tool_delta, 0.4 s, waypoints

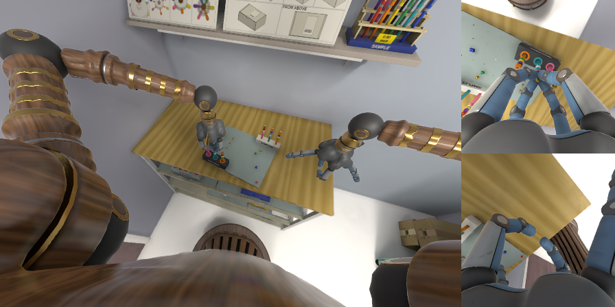R 402 628 317, 0 100 0, -40 0 -92, 18, tips 0 -19 163, 146 0 157, 0 19 163, -146 0 158. L -85 620 439, 0 100 0, -75 0 -66, 7, tips 0 13 178, 14 0 178, 0 -14 178, -13 0 178. Base. Camera 1618, 0 84 54, 100 0 0

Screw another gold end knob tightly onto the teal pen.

R500500500500500500500t500500500i500500500m500500500r501500501 L500500500500500588493t500495497i493500496m500508496r508500496 B500500500
